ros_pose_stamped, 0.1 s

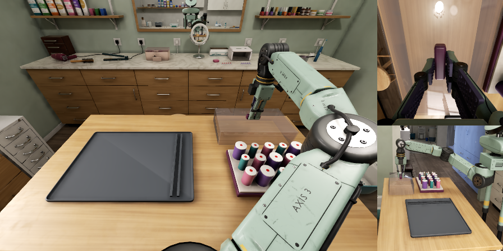R 787 -279 103, 0 0 -100, -100 0 0, 18. Base. Camera 242 1 474, 78 1 -63, 1 -100 0
pose: {position: {x: 0.7872, y: -0.2787, z: 0.1031}, orientation: {x: 0.708, y: -0.706, z: 0.001, w: 0.001}}
gripper: {position: 0.0177}
base: {forward: 0.0000, left: 0.0000, turn_left: 0.000}

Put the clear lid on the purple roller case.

pose: {position: {x: 0.7871, y: -0.2788, z: 0.1097}, orientation: {x: 0.708, y: -0.706, z: 0.001, w: 0.000}}
gripper: {position: 0.0073}
base: {forward: 0.0000, left: 0.0003, turn_left: 0.000}
